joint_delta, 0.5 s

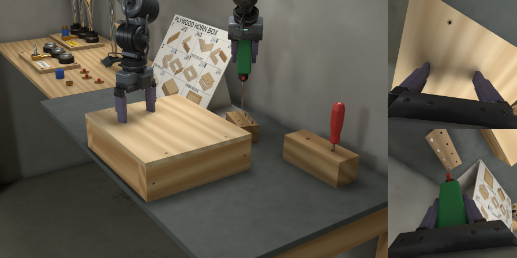R joints 73 13 -101 46 -49 2 79, 660 -98 226, 23 24 -94, -72 70 1, 46. L joints 60 1 -112 78 -61 -25 86, 330 -30 113, 0 0 -100, 98 18 0, 94. Torso joints 747. Base. Camera -329 -1126 612, 57 72 -40, 79 -62 0

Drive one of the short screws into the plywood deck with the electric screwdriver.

R538528498564476495534490 L494499495490514500489501 B500500500
